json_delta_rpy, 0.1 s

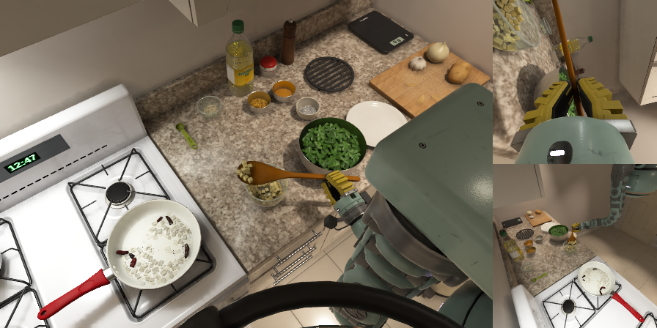R 493 -180 130, 99 -13 5, -7 -16 99, 6. Camera 225 259 935, 46 -30 -84, -58 -81 -2

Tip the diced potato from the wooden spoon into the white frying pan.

{"arm": {"position": {"x": 4.6, "y": 15.0, "z": -0.2}, "rotation": {"roll": 0.2, "pitch": 0.0, "yaw": 1.8}, "grip": 0.00}}
